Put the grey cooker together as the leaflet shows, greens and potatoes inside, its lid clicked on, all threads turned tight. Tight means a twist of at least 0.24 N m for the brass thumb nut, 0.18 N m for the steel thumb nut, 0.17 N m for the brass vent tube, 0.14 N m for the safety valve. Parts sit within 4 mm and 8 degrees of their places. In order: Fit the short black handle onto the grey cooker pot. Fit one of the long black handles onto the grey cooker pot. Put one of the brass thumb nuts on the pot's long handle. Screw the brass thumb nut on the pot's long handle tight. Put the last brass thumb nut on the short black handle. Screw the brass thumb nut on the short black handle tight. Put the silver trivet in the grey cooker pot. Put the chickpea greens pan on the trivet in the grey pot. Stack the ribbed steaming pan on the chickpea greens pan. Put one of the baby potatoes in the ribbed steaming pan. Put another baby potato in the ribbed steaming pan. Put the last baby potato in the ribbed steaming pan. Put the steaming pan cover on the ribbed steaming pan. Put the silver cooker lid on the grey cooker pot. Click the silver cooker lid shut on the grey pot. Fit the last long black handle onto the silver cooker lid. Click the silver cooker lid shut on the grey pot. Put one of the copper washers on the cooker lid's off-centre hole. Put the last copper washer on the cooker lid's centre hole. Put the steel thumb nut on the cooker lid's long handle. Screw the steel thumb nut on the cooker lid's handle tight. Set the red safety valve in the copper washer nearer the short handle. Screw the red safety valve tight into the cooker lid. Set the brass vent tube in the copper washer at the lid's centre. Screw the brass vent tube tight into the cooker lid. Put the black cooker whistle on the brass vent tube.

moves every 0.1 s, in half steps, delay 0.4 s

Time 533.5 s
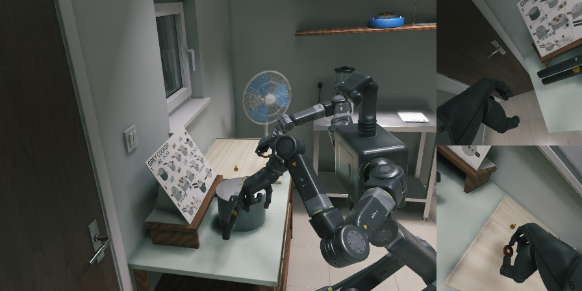C522 R548698680499600501403499524012t518527607i518565609m506545565r490541558l478541553e649635691 L522652490500600499600500505045t515483624i524424625m506423626r490459566l479461560e575655440

R455472399500472500500
R453472397500472500500t498503499r499501500
R455470399500472500500
R455470399500470500500
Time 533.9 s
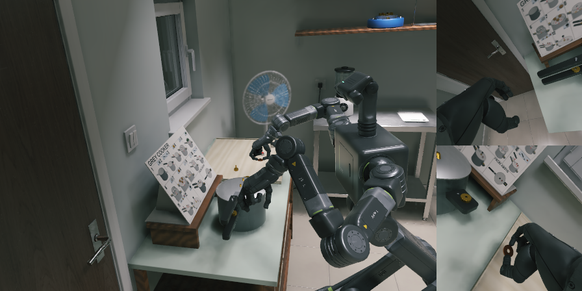C522 R539693660499600500400499504012t518527607i518565609m506545565r490541557l478541553e636640694 L522652490500600499600500505045t515483624i524424625m506423626r490459566l479461560e575655440

R457470399500470500500
R457472399498472500500e395510472
R457470399498472500500e398504466
R457470399500472502500e397502456
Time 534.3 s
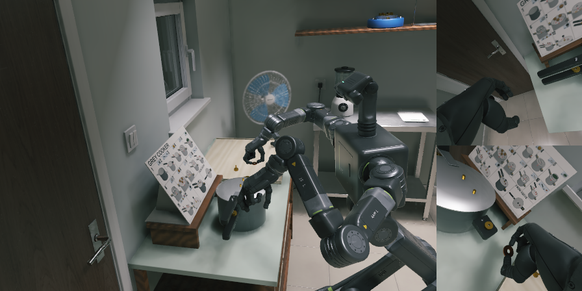C522 R530687639499600500401499484012t516527607i518565609m506545565r490542558l478541553e617644695 L521652490500600499600500505045t515483624i524424625m506423626r490459566l479461560e575655440

R459474404500474502500e404502451
R462482410500476500500e416500450
R474500438500482500500
R490518468
